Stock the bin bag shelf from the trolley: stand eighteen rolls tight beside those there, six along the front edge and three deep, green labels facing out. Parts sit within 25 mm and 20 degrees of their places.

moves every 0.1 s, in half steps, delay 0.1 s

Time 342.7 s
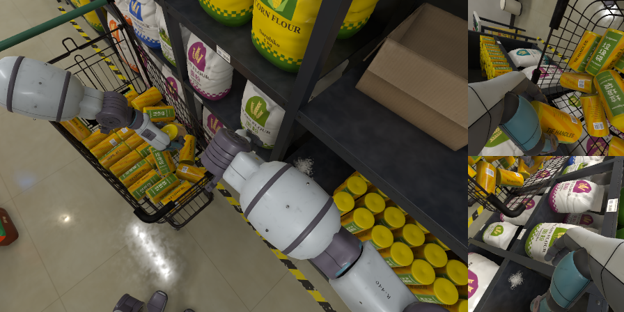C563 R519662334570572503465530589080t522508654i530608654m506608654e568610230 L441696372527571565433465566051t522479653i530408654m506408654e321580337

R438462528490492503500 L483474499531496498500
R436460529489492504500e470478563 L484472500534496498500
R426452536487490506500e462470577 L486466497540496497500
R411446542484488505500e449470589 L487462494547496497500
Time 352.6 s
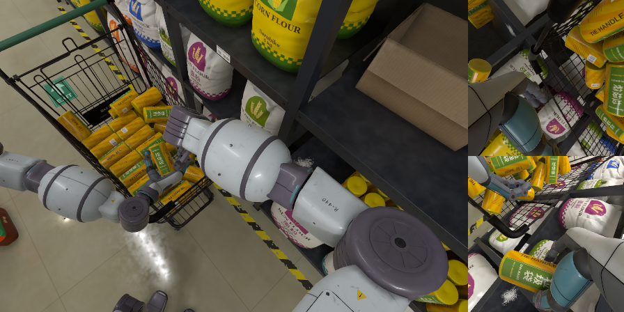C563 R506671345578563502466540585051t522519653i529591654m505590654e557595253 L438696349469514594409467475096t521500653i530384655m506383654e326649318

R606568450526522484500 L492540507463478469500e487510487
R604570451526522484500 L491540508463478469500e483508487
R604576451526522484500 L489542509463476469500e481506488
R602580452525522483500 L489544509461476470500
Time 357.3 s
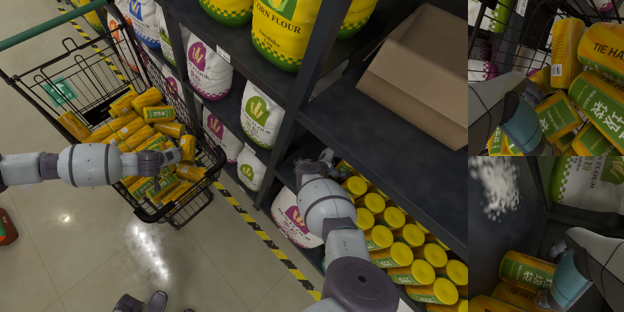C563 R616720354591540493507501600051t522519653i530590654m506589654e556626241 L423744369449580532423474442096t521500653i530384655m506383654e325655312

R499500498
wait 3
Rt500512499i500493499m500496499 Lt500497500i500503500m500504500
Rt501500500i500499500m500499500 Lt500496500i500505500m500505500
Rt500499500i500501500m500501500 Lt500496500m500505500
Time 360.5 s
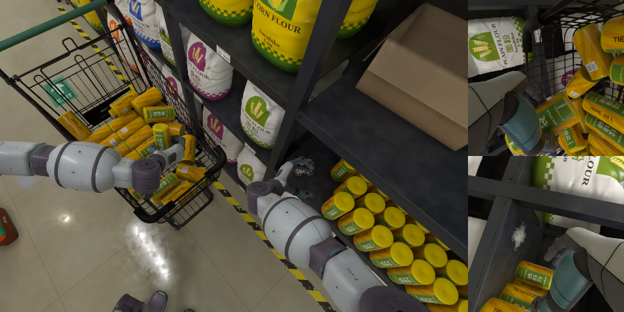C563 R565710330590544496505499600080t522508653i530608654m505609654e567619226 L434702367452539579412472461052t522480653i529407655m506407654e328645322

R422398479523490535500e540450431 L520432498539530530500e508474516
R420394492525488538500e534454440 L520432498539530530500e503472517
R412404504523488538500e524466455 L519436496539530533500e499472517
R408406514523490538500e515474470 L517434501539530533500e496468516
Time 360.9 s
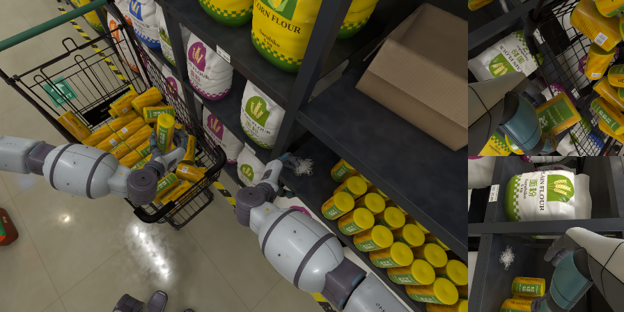C563 R550692327577563511499484599080t522508653i530608654m505609654e573611216 L439688367465509593412463470051t522479653i529408655m506407654e329640324

R404410518523490535500e509480483 L516434504539530533500e491462517
R402416519522490533500e504486495 L515434505539528533500e487458517
R399420522521490531500e500490507 L516432504539528533500e484456517
R397422523520490530500e495494519 L515430505538526533500e480452514
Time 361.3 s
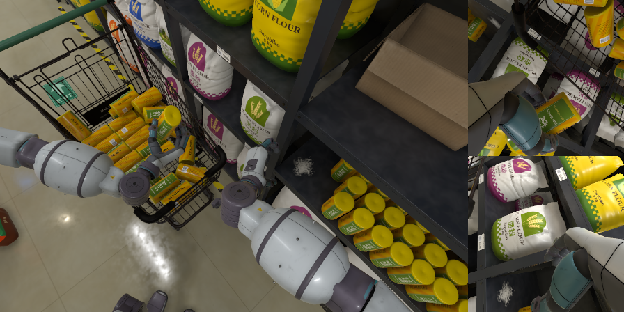C563 R525672332555578529498466594080t522508653i530608654m505609654e575606212 L444670368491472595418447477051t522479653i529408655m506407654e326630329

R396428525518492529500e492500528 L514436503536524532500e478452511
R394430526517492527500e487504536 L512444504531522528500e477454509
R392432530518492526500e483508545 L509452506526518524500
R391438528518492526500e480512552 L508462505520514518500
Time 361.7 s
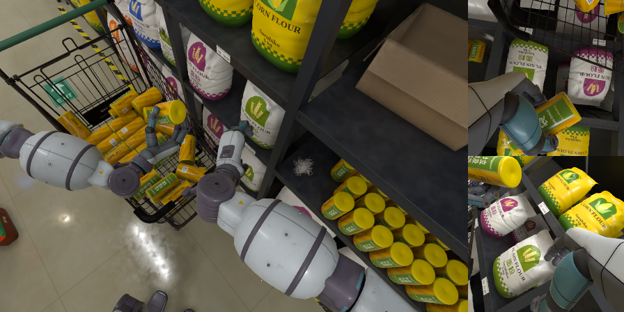C563 R505658337539583541500456590080t522508653i530608654m505609654e573606217 L447658368512452587426437476051t522479653i529408655m506407654e323622330

R392440530517492525500e475514559 L505474504513508513500
R390440531517492525500e468516564 L503490501506504506500
R390444534514494524500e462518569
R391448536513494522500e457520575
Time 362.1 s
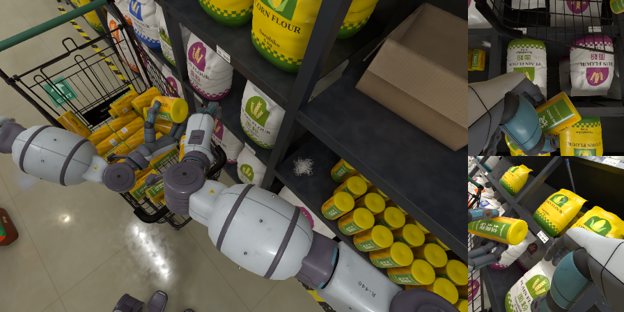C563 R478644345519583553506445583080t522508653i530608654m505609654e566610234 L449653368521446582430434474051t521479653i529408655m506407654e320618331

R397454534513494518500e453520573 L500500500
R408460530512496516500e455518565
R426464524511496514500e461514552
R440476517509496511500e467514539
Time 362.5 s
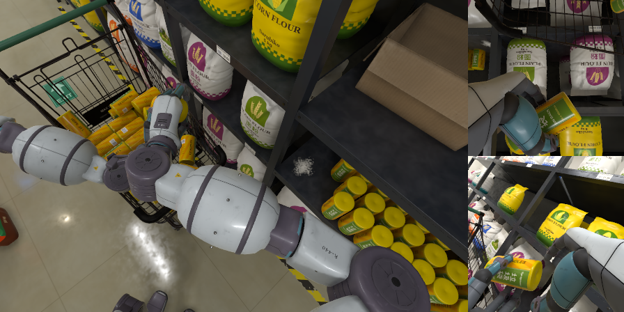C563 R459636351508580559510440579080t522508653i530608654m505609654e558613245 L448653368521446582429434474051t521479653i529408655m506407654e320618331

R462484511507498508500e478510525
R484490505
hold
hold
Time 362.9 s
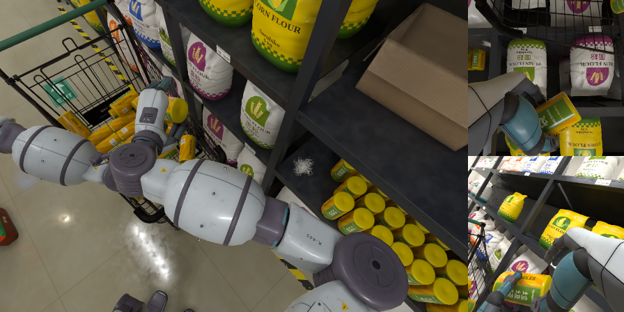C563 R452633353503578562512438577080t522508653i530608654m505609654e553615251 L448653368521447582429434475051t521479653i529408655m506407654e320618331

hold
hold
R498516508499498498500t500501500i500499500m500499500
R496532516
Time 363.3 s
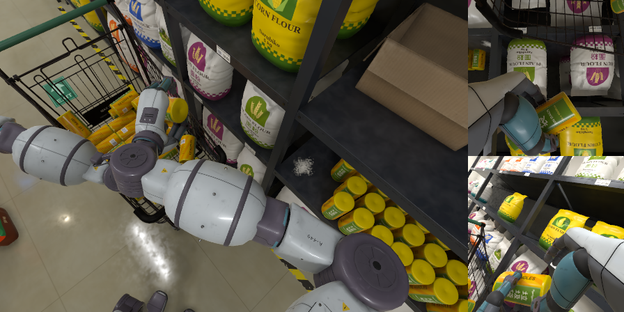C563 R452633353503578562511438577080t522508653i530608654m505609654e553615251 L449653368521446582429434475051t521479653i529408655m506407654e320618331

R498544524501498497500
R500544531501498497500e492518502
R501544532e491514505 Lt500477496
R501540529e490516503
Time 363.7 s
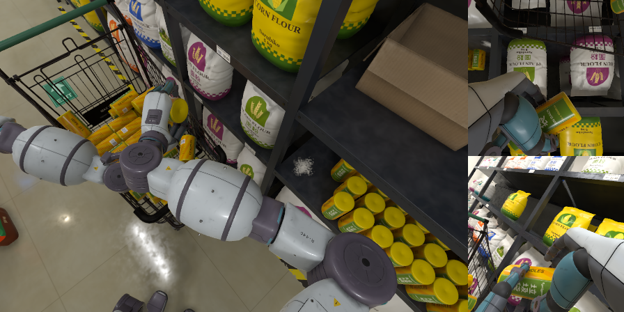C563 R452642359504578562509438578079t522508653i530608654m506608655e551619252 L449653368521446582429434475051t521479653i529408655m506407654e320618331

R501534525e492518502
R501522518e494510501
R501514509
hold
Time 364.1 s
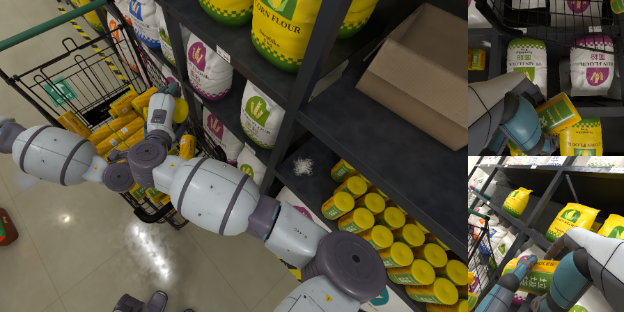C563 R452649364504578562509438578079t522508653i530608654m506608655e549622253 L448653368521446582429434475051t521479653i529408655m506407654e320618331

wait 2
Rt500503500i500498500m500498500
Rt500506500i500494500m500495500
hold
Rt500505500i500499500m500495500
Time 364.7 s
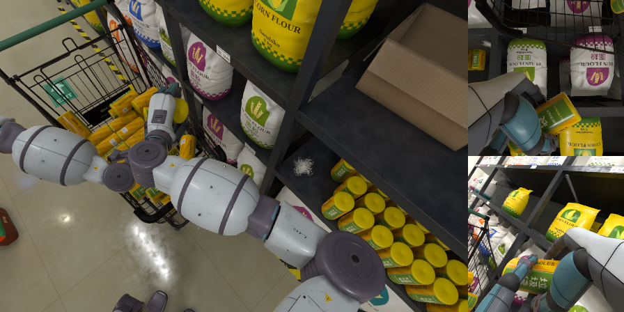C563 R452649364504578562509438578071t522513653i530605654m506604655e549622253 L448653368521446582429434475051t521479653i529408655m506407654e320618331

R500500500t500504500i500501500m500495500
Rt500499500m500495500
Rt500507500i500493500m500498499
Rt500517499i500487500m500495499
Rt501525497i500483499m501493498
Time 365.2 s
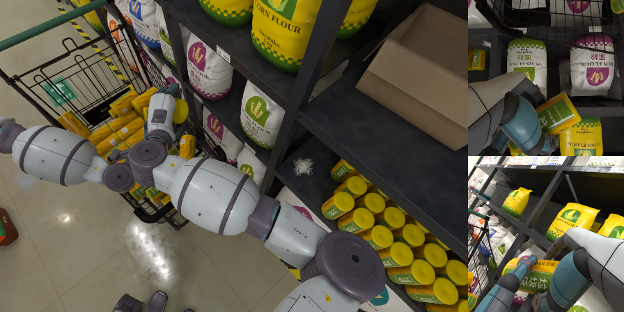C563 R452649364504578562509438578068t522514653i530604654m505602654e549622253 L448653368521446582429434475051t521479653i529408655m506407654e320618331

Ri500485499
Rt501524496i500483498m500491498
Rt501522497m500490499
hold
Lt501483498i500512498m501506499
Lt500494499i500504499m500502499
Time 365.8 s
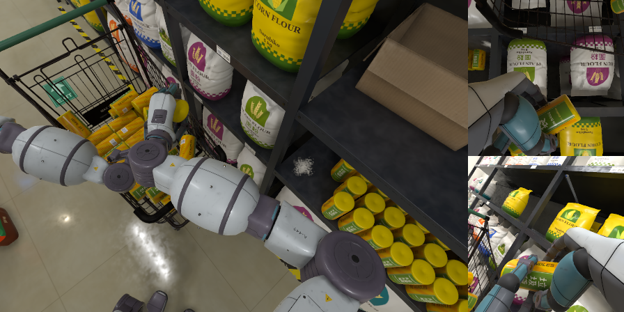C563 R452649364504578562509438578060t522520653i530600654m506600654e549622253 L448653368521446582430434475052t520479653i529407655m506407654e320618331

Lt501500500i500499500m500501500
Lt501500500m499500500
Rt501522496i499484498m500489498 L500500500
Lt500499500i500501500m500500499
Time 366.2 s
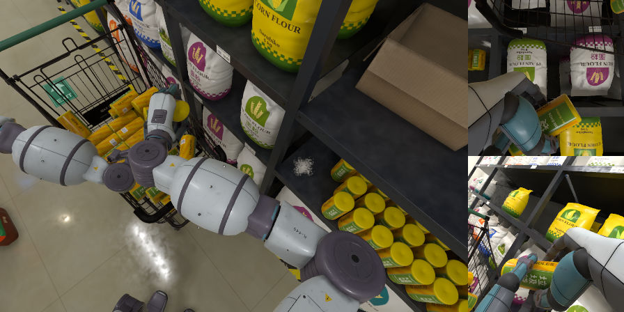C563 R452649364504578562509438578056t522522653i530598654m506598654e549622253 L449653368521446582430434475057t521482653i529405655m506405655e320618331

Lt500501500i500499500m500498500
Rt501522496i500485498 L499500498t500505500i500494500m501494500
Lt500508500i500489500m501490500
Lt501511499i500486499m501487499
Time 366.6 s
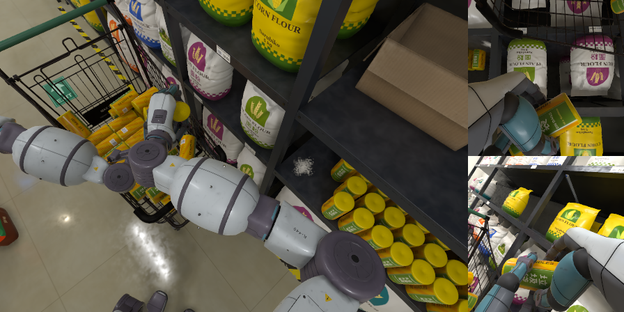C563 R452649364504578562509438578052t521522653i530596654m506595654e549622253 L448653368521446582429434475068t521487653i529398655m506398655e320618331

Lt501511500i500488500m500489500
L499502498m499492500
R503496498 L499504494m499497500
R520490490497500495500 L494514478
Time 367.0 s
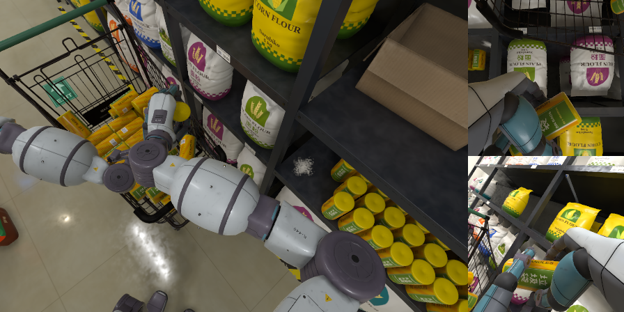C563 R452649364504578562509438578052t521522653i530595654m506594654e549622253 L448654368521446582429434475090t522497653i529386655m506387654e320618331

R542482481492502491500 L490526460
R570472472487506487500e542446472 L487546436495498499500t500499500
R589466462482506483500t503523496i500487498m500494499e551430465 L486564422487496494500
R607478457478508478500e554430451 L493580430473490486500e527560486
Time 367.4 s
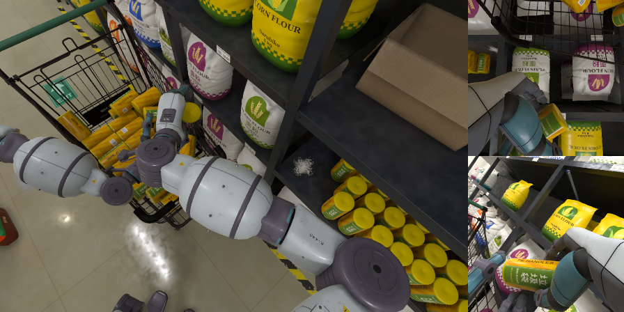C563 R463645360512582557506442582052t521522653i530595654m506594654e554616249 L446661358520449584429434476090t522498653i529386655m505387654e320623329

R618498452476508475500e551440441 L502588450462484479500e537562487
R621514453476508475500e546450437 L512580465453480477500e537556487
R618532452476510475500e540462438 L511576475451480476500e529548487
R615542454477510477500e535472442 L511564484451480476500
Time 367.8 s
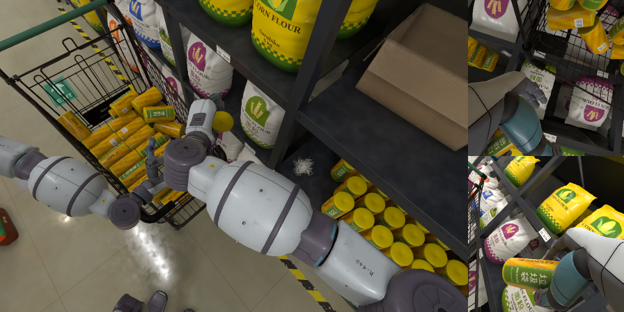C563 R492648348532586539502458591051t522523653i530596654m506594654e568602234 L446682347501478598420441487090t521497653i529386655m505387654e328637326

R610548454477508477500e529482443 L513556490449480477500
R607562457478508478500e523492449 L514548496447480478500
R603570459480508479500e517500455 L515542502448480480500
R600580461480508479500e512506462 L517538509448482480500
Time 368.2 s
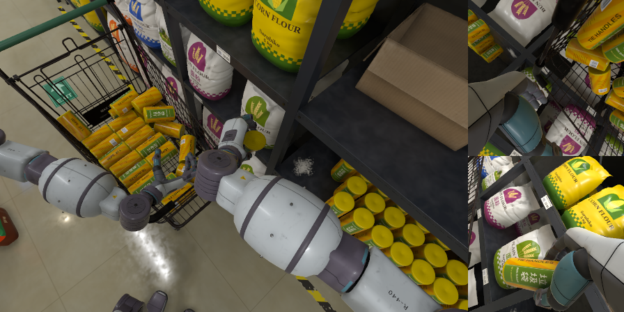C563 R516660338548584524501472596051t522523653i530596654m506594654e573600222 L448695346485516598413451495090t521497653i529386655m505387654e331642324

R595584464480508479500e509510469 L517532513448482480500
R590588464481508481500e505516474 L514528520447480483500
R588594463482508483500e503522477 L517524525447480483500
R584596465482508483500e500524484 L519516531447480483500
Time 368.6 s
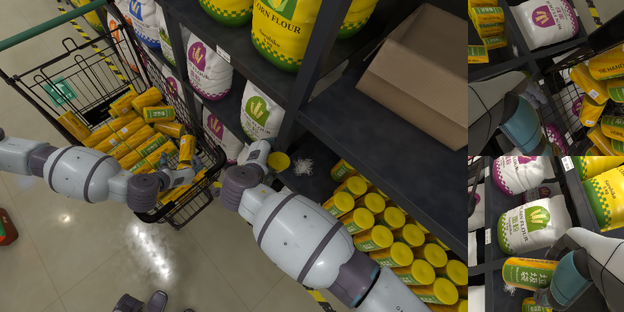C563 R535677331560580511503484599051t522523653i530596654m506594654e575602217 L451702349477549584408461498090t522497653i529386655m505387654e331642325

R578604467483508484500e498530492 L519512535446482484500
R574608472486506485500e495534499 L520504544446482484500
R572610475486506485500e492538502 L520500549447482485500
R578596490488504488500e489532509 L519492551453484488500
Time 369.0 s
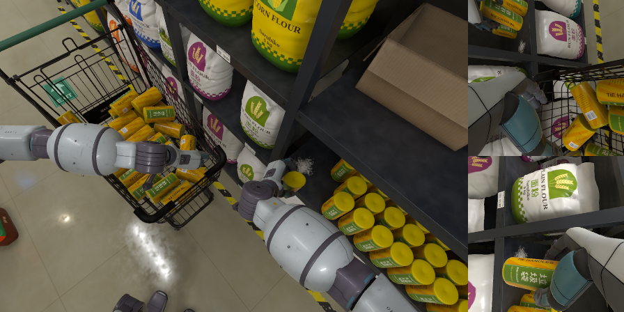C563 R554702323570572497508496600051t522523653i530596654m506594654e574610215 L456705357475582551404472498090t522497653i529386655m505387654e333637328

R590580509492504491500e489524513 L518488550459488490500
R602552537494502494500e490512518 L514490538466490490500
R603526559e491504524 L510492529474492492500
R595506564e492496526 L505494516486496497500
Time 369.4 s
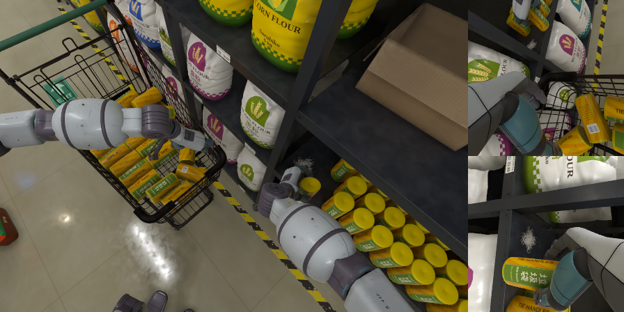C563 R573715328573568492510501599051t523523653i530596654m506594654e572614218 L459704364478593529403478496090t522497653i529386655m505387654e335634330

R581506554e491500524
R564502543e492500521
R545500531e493500516
R520500518e495502508
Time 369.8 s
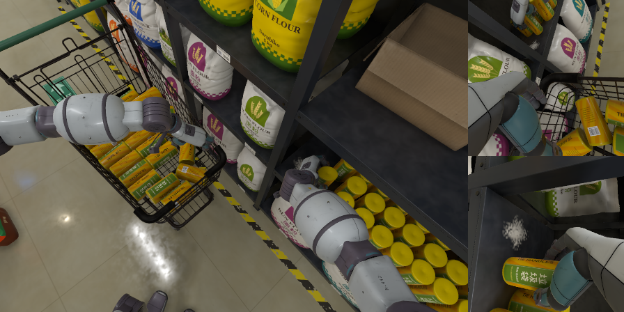C563 R590717339573568492510501599051t523523653i530596654m506594654e569614224 L459704365478594525403478496090t521497653i529386655m505387654e336633331

hold
R498496501
Rt500521496
hold
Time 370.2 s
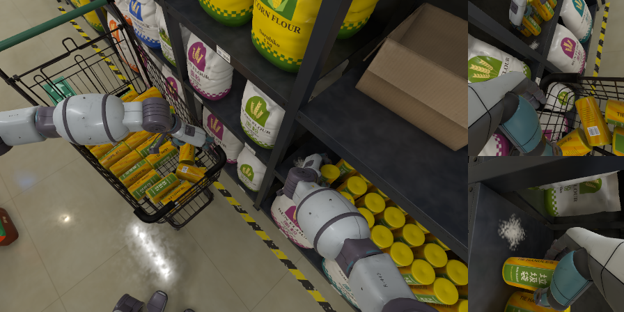C563 R590717340573568493510501600051t523523653i530596654m506594654e569614224 L459704365478594525402478496090t521497653i529386655m505387654e336633331

hold
hold
R500496500 L500500500
hold
hold
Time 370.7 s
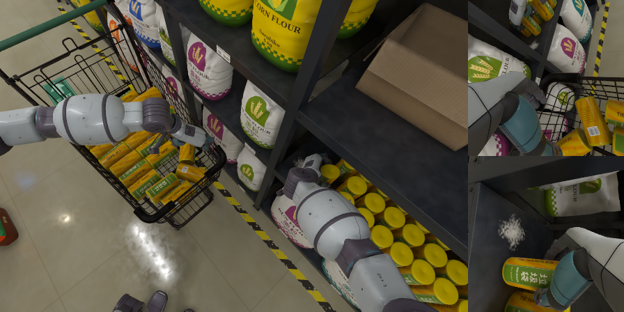C563 R590716340573568493510500600051t522523653i530596654m506594654e569614224 L459704365478594525403478496090t521497653i529386655m505387654e336633331

hold
R514502503498500501500 L494522506t500502500i500498500m500498500
R526504505497498502500 L488548512t500503500m500497500
R534506505495498503500 L484576519498500501500
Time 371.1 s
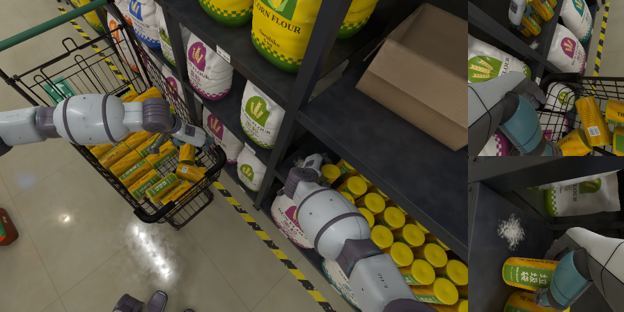C563 R592716340573568492510501600051t522523653i530596654m506594654e569614225 L459705365478594525402478496090t521497653i529386655m505387654e336634330

R534506505 L481592526
R527508502498500501500 L475610529
R516512500 L472620531500502500500e507536484
R507506500e499498505 L471618529e512534486
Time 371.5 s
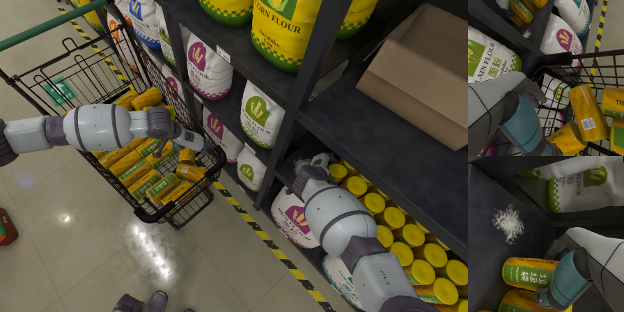C563 R599719341572569491509504600051t522523653i530596654m506594654e568615225 L454728371477594524403477497095t521500653i529385655m505384654e338642326

L472610531e516534483
L476596526e516530483
L479580520
L485558514
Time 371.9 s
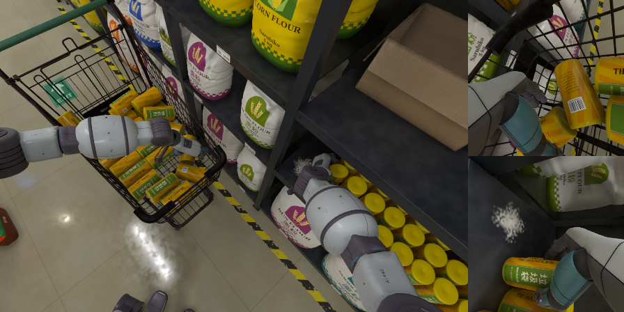C563 R599719341572569491509503600051t522523653i530596654m506594654e568614226 L449748377477595523403477497095t521500653i529385655m505384654e341647324

L490538511
L496520505
hold
hold
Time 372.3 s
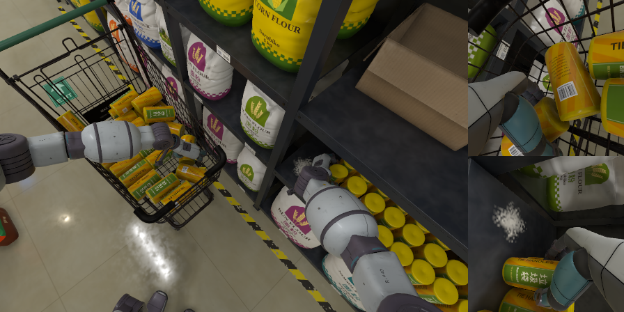C563 R599719341572569491509504600051t522523653i530596654m506594654e568614226 L447757379477594524403477498095t521500653i529385655m505384654e343651322

hold
hold
hold
R499500498
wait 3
R500500500t500511498i500493499m500497500 Lt500496500i500502500m500504500
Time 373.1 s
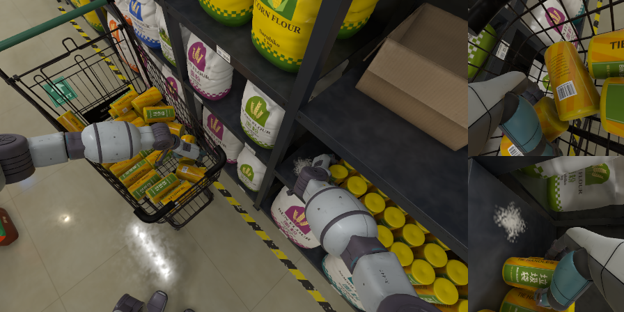C563 R599720341572569491509504600051t522523653i530596654m506594654e568614226 L447757379477594524403477497095t521500653i529385655m505384654e343651322

Rt501500500i500499500m500499500 Lt500495500i500503500m500505500
Rt500499500i500501500m500501500 Lt500495500i500503500m500505500
Lt500495500i500504500m500505500
Rt500501500i500501500m500501500 Lt500495500m500505500
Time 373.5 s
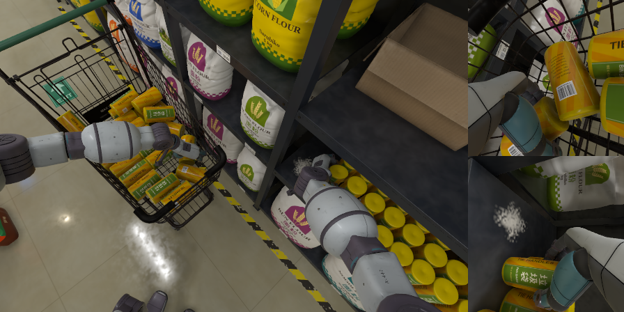C563 R599720341572569491509504600056t522520653i530598654m506596654e568614226 L447757379477594524403477497087t522495653i529387655m505389654e343651322

R500500500t500501500m500501500 Lt500495500i500504500m500505500
Rt500497500i500504500m500505500 Lt500495500i500504500m500505500
Rt499492500i500509500m500509500 Lt500496500m500505500
Rt499487500i500513500m500512500 Lt500496500i500504500m500505500
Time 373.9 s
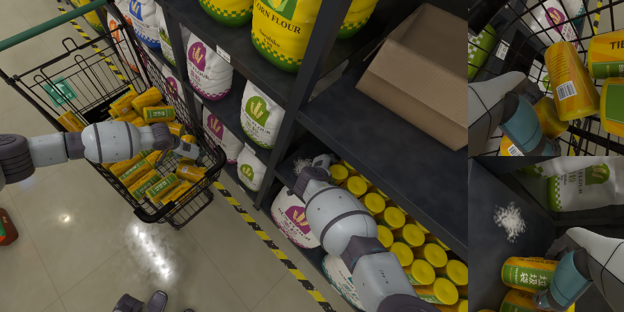C563 R599720341572569491509504600060t522519653i530600654m506598654e568614226 L447757379477594524403477497077t522490653i529392655m505395654e343651322

Ri500509500m500508500 Lt500496500i500504500m500505500
Rt500495500i500502500m500505500 Lt500501500i500504500m501500500
Ri500498500m500503500 Li501504500m500499500
Ri500497500 Li501504500
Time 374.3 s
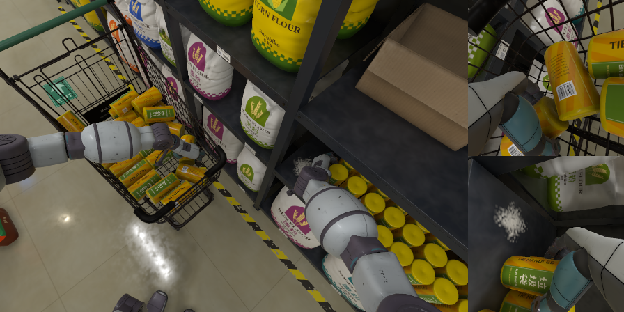C563 R599720341572569491509504600082t521507654i530610655m506608654e568614226 L447757379478594524403477497071t522488653i529397655m506398654e343651322

Rt500501500 Li500505500
Li500505500
Rm501500500 Lt500496500i500502500m500501500
Rm500499500 Lt500486499i500506499m500504499
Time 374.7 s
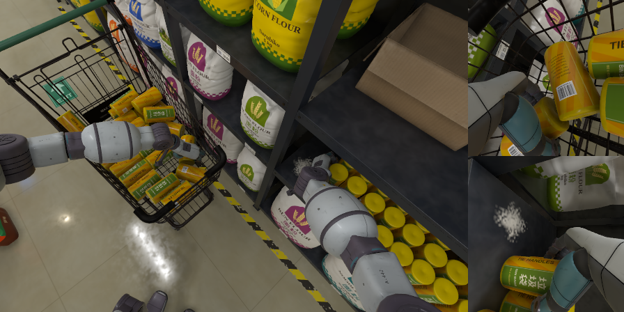C563 R599720341572569491509504600081t521507653i530608655m506610654e568614226 L447757379477594524403477497070t522490653i530401655m506397654e343651322

Lt501477498i500512498m500507499
R491494501 L502488499t501476497i499515498m500507499
R478484502m500499500 L504470495t501476497i499517498m500510499
R457470503 L505442492t502477497i499518498
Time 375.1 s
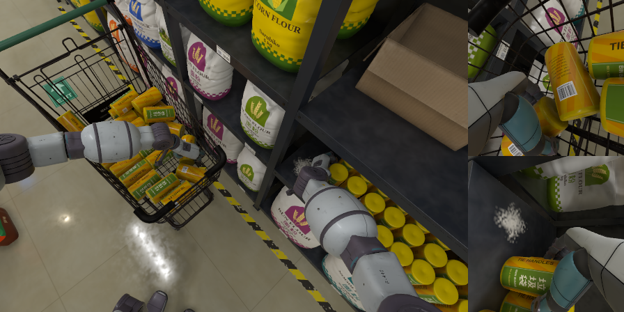C563 R597718341572569491509504600081t521508653i530608655m506609654e569614226 L447755379477594524403477497061t521483653i530403654m505400654e342650323

R437460501 L502416485t503477497m501510498
R417458487e508478493 L490394476m501508499e450454514
R399466465e510480485 L469386465e432446511
R391470447498498501500e512486474 L449386470504502500500
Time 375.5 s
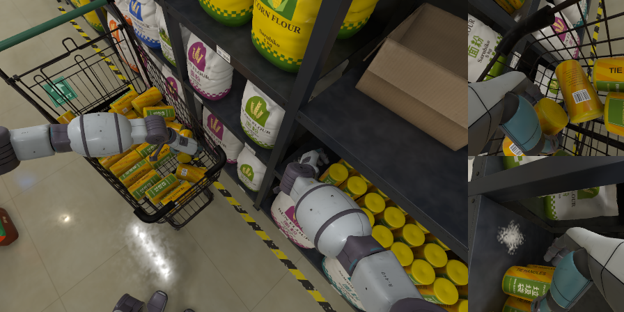C563 R584711340572569492508503600080t521508653i530608655m506609654e570611225 L446738375478594525403478498055t522480653i529406655m506404654e335644324

R394468440499494503500e516486465 L433386486513506494500
R423440446501484506500e526466442 L428388504525514487500t501478496i500518497m500510498
R464406459504468511500e539440409 L428390513535520484500
R489378474505458516500e541422386 L441388510541522482500
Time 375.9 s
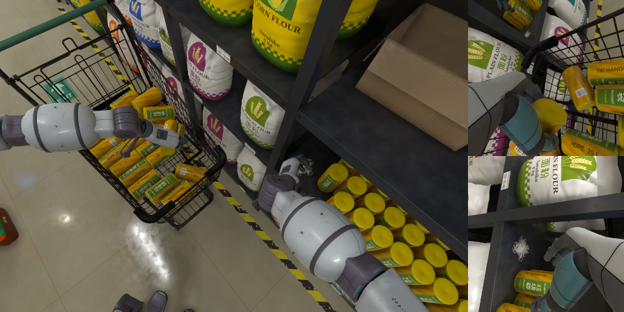C563 R564697328569572503495501600080t521508653i530608655m506609654e576602211 L431711374488590542401485504051t522479653i530408655m506406654e308629320

R488376479506452517500e531424385 L462386502544524480500
R475380489507450519500e521428399 L487384494546526479500t501477496
R461388498507448519500e513430417 L507388484547528481500
R449400508507450519500 L526398477544528483500
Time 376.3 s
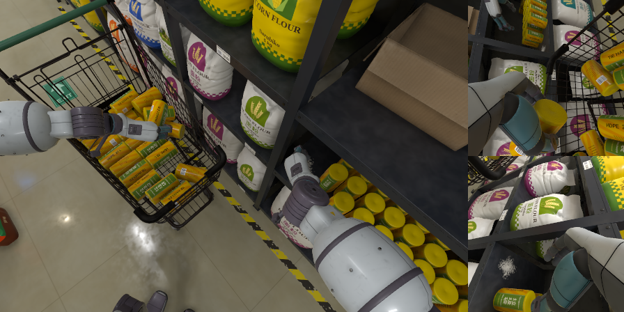C563 R559675326557578526464495593080t521508653i530608655m506609654e581591193 L427688374508574567402495517050t522479653i530409655m506407654e294621314

R439412516506452517500 L542408472537524484500
R439424518503456517500 L548420471532520488500
R445442517503464512500 L545442473524514490500
R452454517503472510500 L537462480516510492500
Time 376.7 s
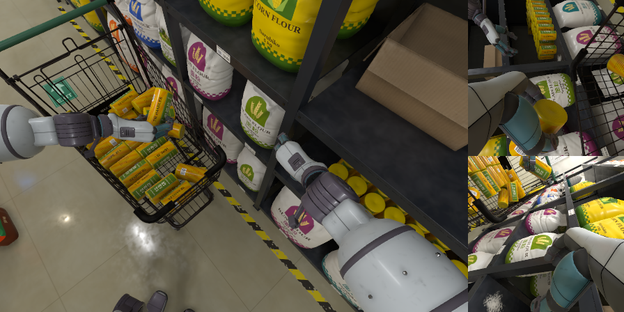C563 R544656329534582546434486574080t521508653i530608655m506609654e581575187 L438667368528551581406499533050t522479653i530409655m506407654e289620310

R452462517502474511500e492440528 L532472483513508494500
R454462516501474509500e487426533 L528472485511508496500
R460470515501478506500e487434533 L522478487508506498500
R466478513501484506500e492466526 L515488491506504499500
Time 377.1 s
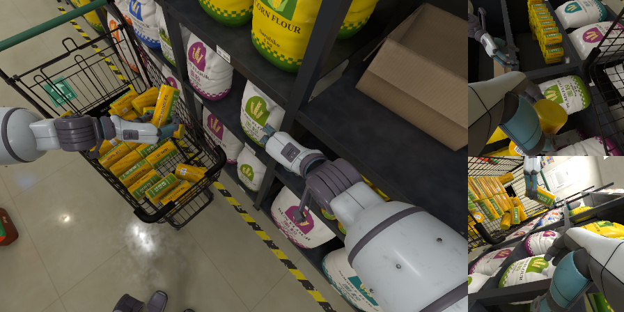C563 R535649332522583552424481562080t521508653i530608655m506609654e580565191 L443662365533544583407499538050t522479653i530409655m506407654e291622311

R468484512501486506500e500506512 L512492493505502497500
R466478513503484505500 L513486494505502497500
R465480512501484506500 L512486493504502500500
R461486509501484506500 L511494491504504500500
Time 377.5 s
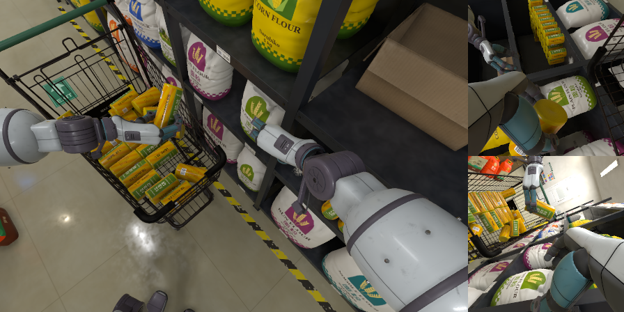C563 R526645336512583555418477552080t521508653i530608655m506609654e580567194 L447659364535541584408498539050t522479653i530409655m506407654e293623311

R438472521502476508500
R412466532503466510500e499556545
R396468540503462510500e492554568 L498500501
R390468546503460510500e488550580
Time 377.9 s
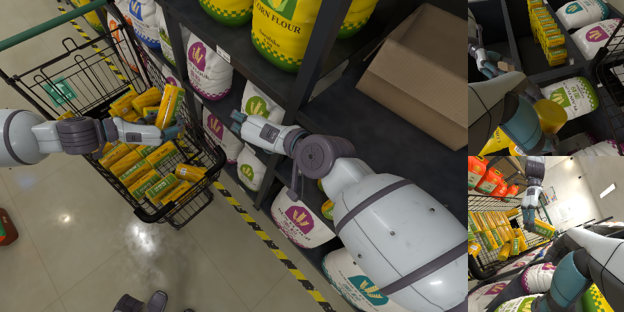C563 R512639340498582557411472536080t521508653i530608655m506608654e580575199 L447659363537539584409498540050t522479653i530409655m506407654e293624311

R386472548503462510500e479546592
R385484546503466510500e473544598
R384488547503468510500e467538600
R386496548502470508500e459538602
